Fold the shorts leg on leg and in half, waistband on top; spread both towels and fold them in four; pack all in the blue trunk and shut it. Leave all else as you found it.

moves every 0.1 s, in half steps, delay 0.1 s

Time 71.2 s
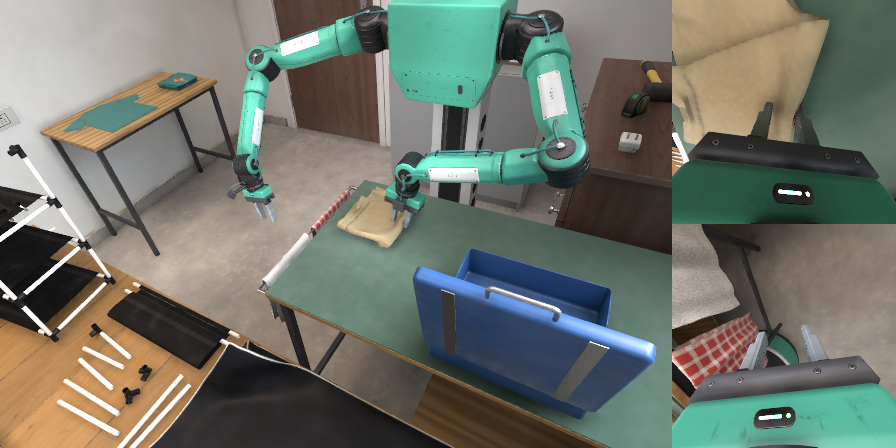C540 R412732538519596481422526557051e421620617 L524712497486598509582517446033e611634447

L494502505
L493502507500500500490
L493502507501500501490
L492504510501500501491
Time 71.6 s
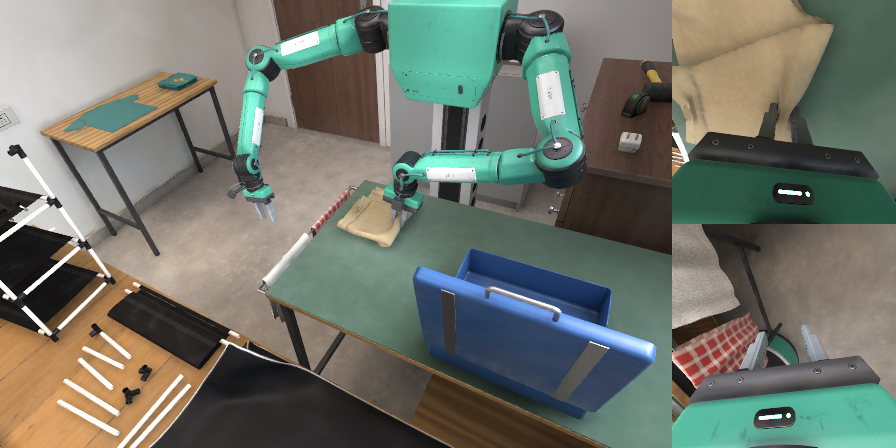C540 R412732538518596481422526557051e421620617 L523712497486599509582517445019e609634448

L492504510
L495504507500500500494
L495502507500500500494
L495502507500500500495
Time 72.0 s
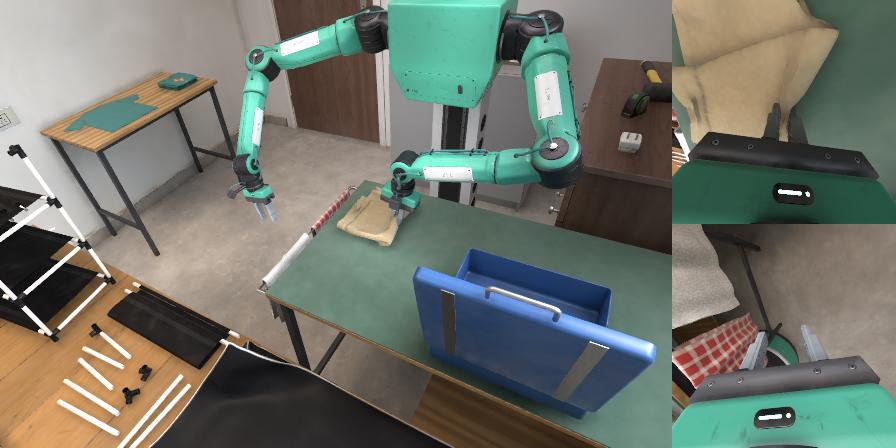C540 R412732538519596481422526557051e421620617 L521712498486599509582517445011e608635448

L497502506501500501495
L498502504501500501495
hold
hold
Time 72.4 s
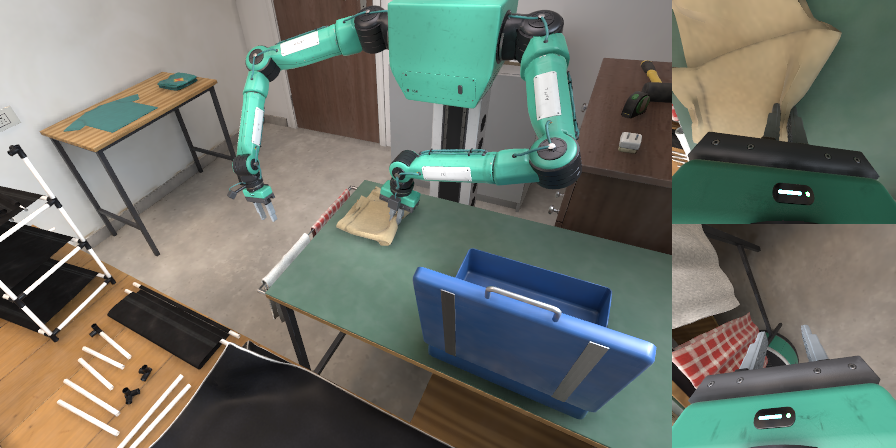C540 R412732538519596481422526557051e421620617 L521712499486599509582517445011e607635448

hold
L501494501500500500500
L500488503
L500482503
L501474501499500499500
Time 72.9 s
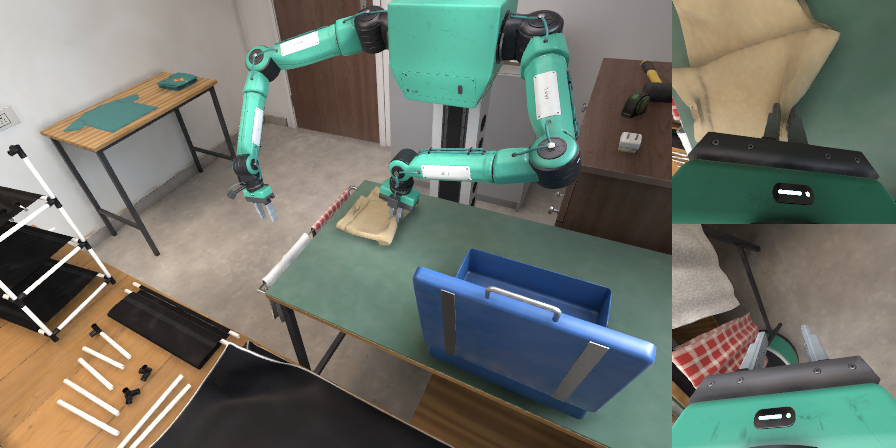C540 R412732538519596481422526557051e421620617 L521711499486599509582517445010e607634448

L503466500
L503462500499498499500
L503458500497498497500
L503452500499500496500
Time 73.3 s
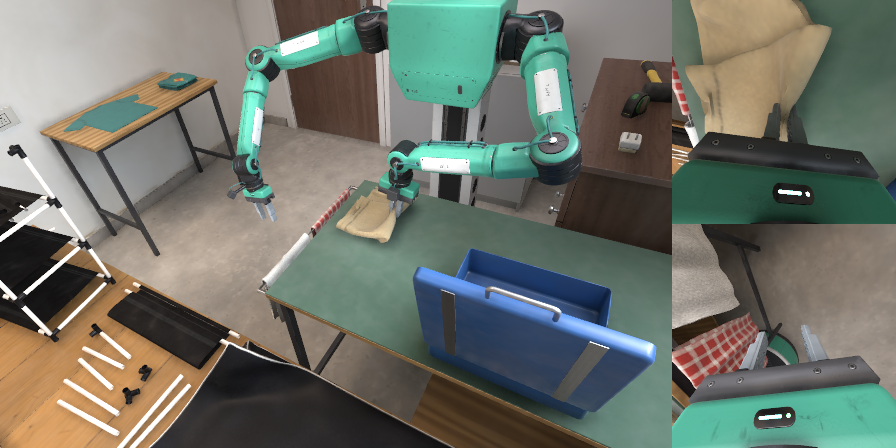C540 R412732538519596481422526557051e421620617 L521704499487599508583515446010e606631447

L503446500499500496500
L504442499499500496500
L504436499497500497500
L504432496496500496500
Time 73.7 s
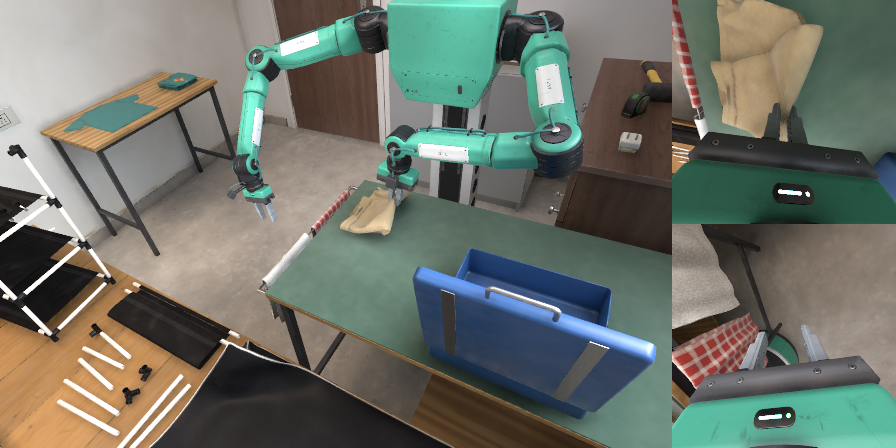C540 R412732538519596481422526557051e421620617 L521692499490599507583512446010e605625446

L507426493
L509424489499500496500
L511424485499500496500
L512426481497500497500
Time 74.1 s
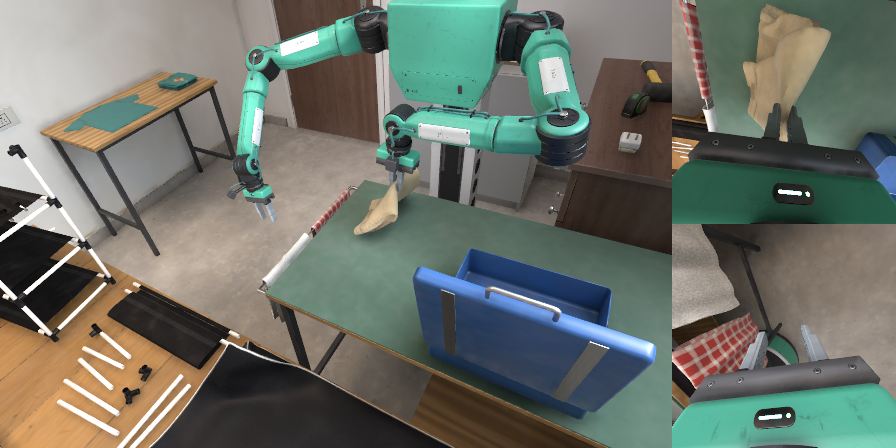C540 R412732538519596481422526557051e421619617 L522677497493600505583508445010e604616444

L515430478497500497500e512452492
L517436477499500496500e513456494
L515444475499500496500e514466495
L516450472497500497500e517468495
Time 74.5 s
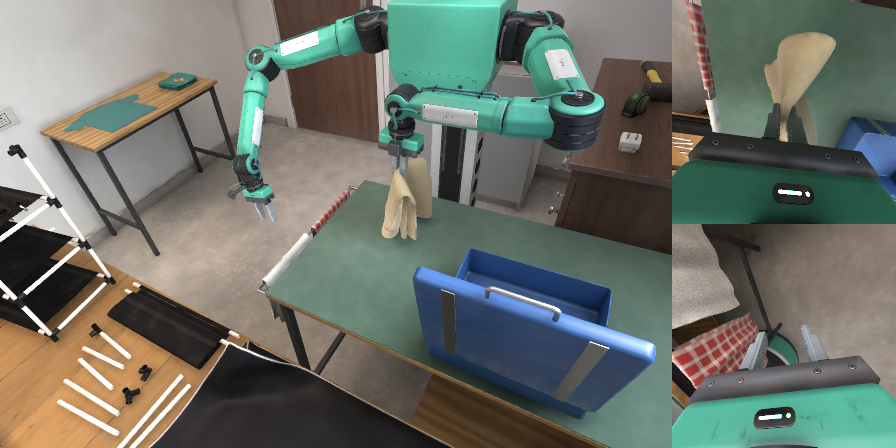C540 R412732538519596481422526557051e421619617 L525663492496600503583506445010e607607442

L517458468
L520462463499498499500
L523464454
L524466449499500499500
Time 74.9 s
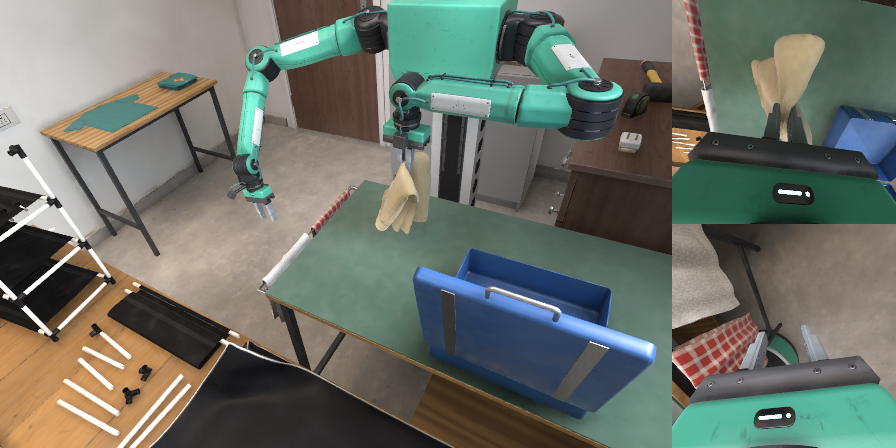C540 R412732538519596481422526557051e421620617 L528654484497600502584504446010e612601441

L526466442499500499500
L526468436
L527472435499498499500
L529474431
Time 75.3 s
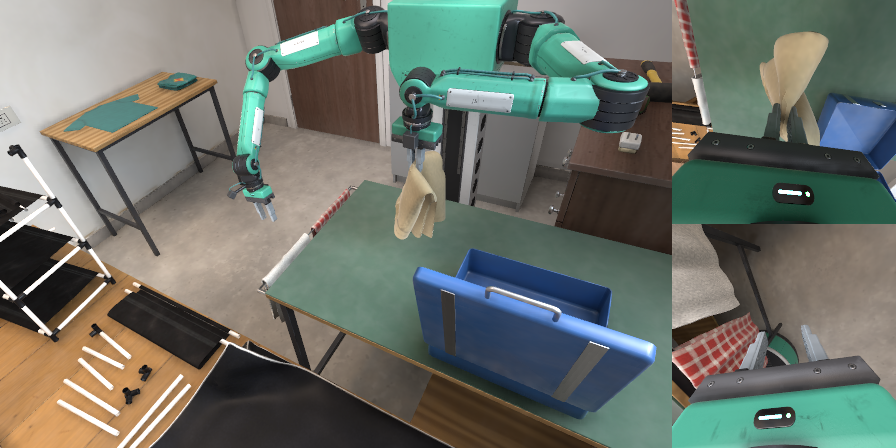C540 R412732538519596481422526557051e421620617 L533648471498600501584503446010e622597440

L529478431499500499500
L530482429e540490502
L530486432499500499500e532488503
L532490434499498499500
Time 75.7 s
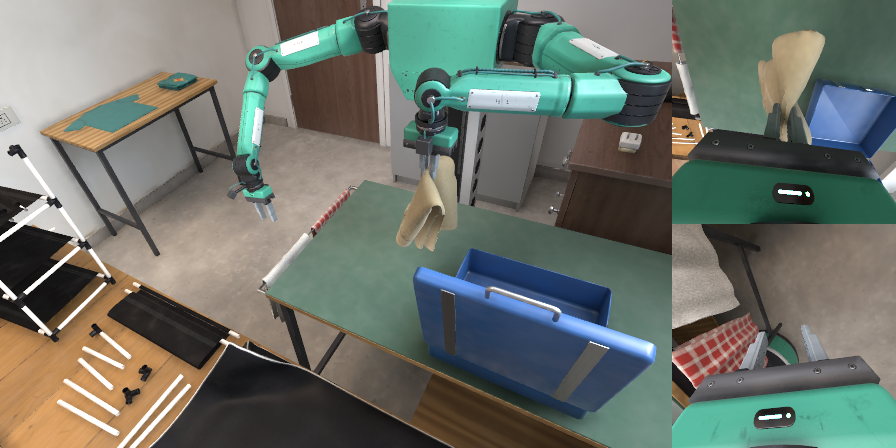C540 R412732538519596481422526557051e421620617 L539644456499600501584501446010e631595440

L530494438
L528496439
L531498439
L531498439
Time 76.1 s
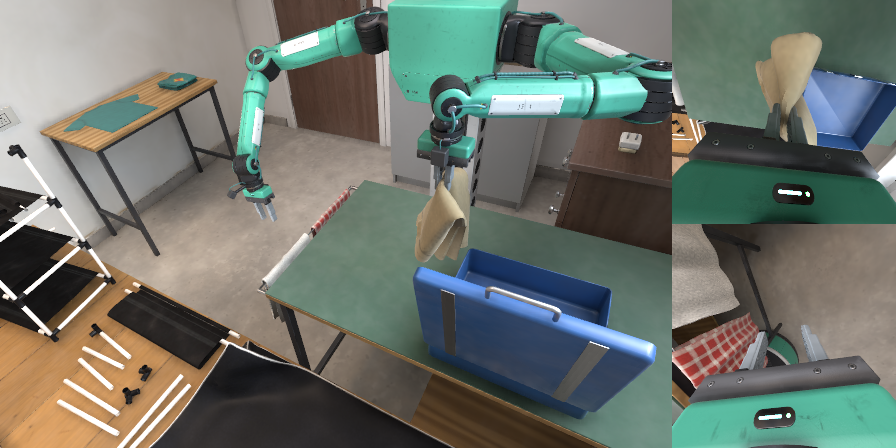C540 R412732538519596481422526557051e421620618 L544643442500600501585501447010e637595441

L531500442
L531500442
L533500441500498500500e520498504
L534498439e517494504
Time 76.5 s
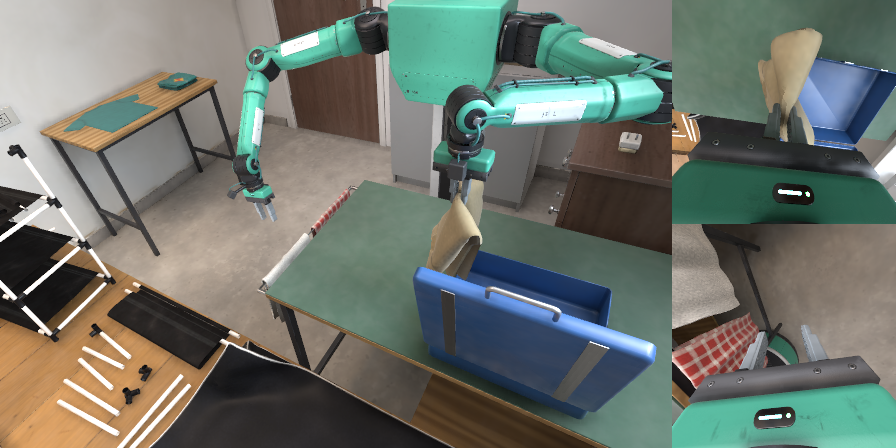C540 R412732538519596481422526557051e421620618 L550643429499600501585501447010e643596442

L533498441
L532500444
L531502445
L529502449
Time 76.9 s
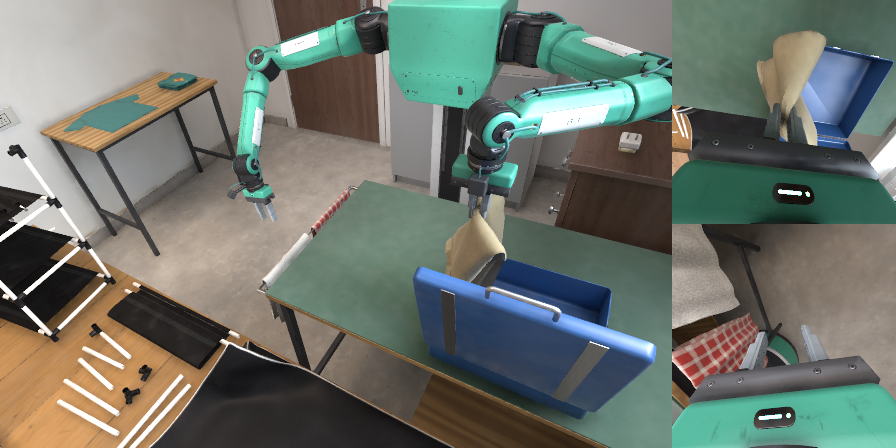C540 R412732538519596481422526557051e421620618 L557644416500600501585501448010e647596443

L528502453
L526502457
L523502463
L520502468
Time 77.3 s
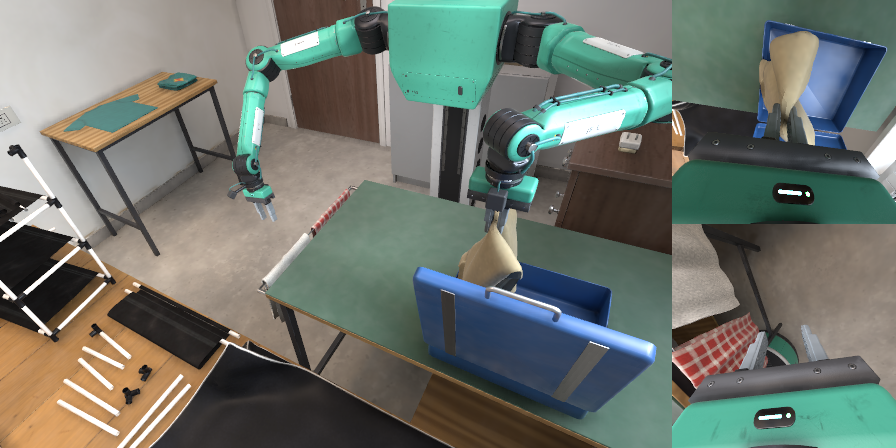C540 R412732538519596481422526557051e421620618 L562645406500600501585501448010e648597443

L517502474499498499500
L517500477
L514500482
L511500488499500501500
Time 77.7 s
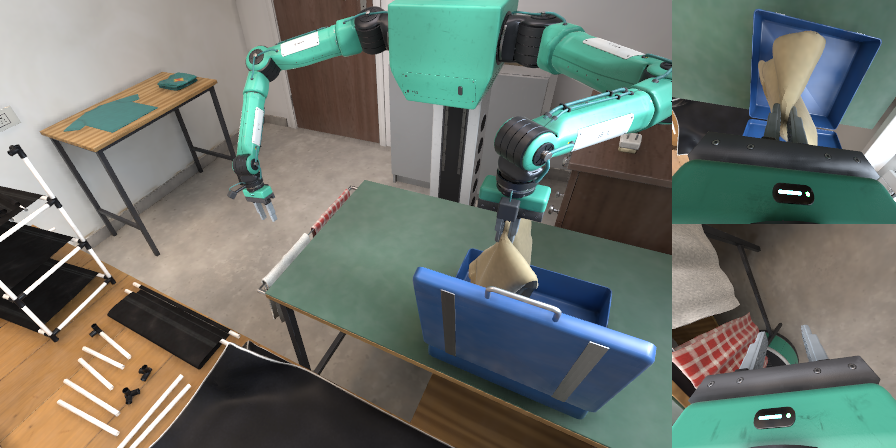C540 R412732538519596481422526557051e421620618 L565646400500600501586500448010e648597443

L506498495e496496498
Le497492500
hold
L501498501
